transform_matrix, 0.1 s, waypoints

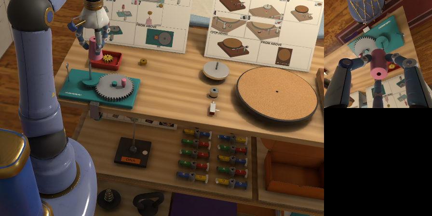R 420 -35 184, 0 0 -100, 87 50 0, 35, tips 0 -24 147, 23 14 147, -22 13 146. Base. Camera -631 -345 966, 72 5 -69, 14 -99 8
matrix: -0.500 0.866 -0.004 0.420 0.866 0.500 0.000 -0.035 0.002 -0.004 -1.000 0.184; gripper: 0.035; thumb: 0.000 -0.024 0.147; index: 0.023 0.014 0.147; middle: -0.022 0.013 0.146
base: 0.000 0.000 0.000

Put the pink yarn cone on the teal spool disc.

matrix: -0.500 0.866 -0.006 0.419 0.866 0.500 0.013 -0.016 0.014 0.002 -1.000 0.174; gripper: 0.021; thumb: 0.000 -0.015 0.143; index: 0.012 0.007 0.142; middle: -0.011 0.008 0.142
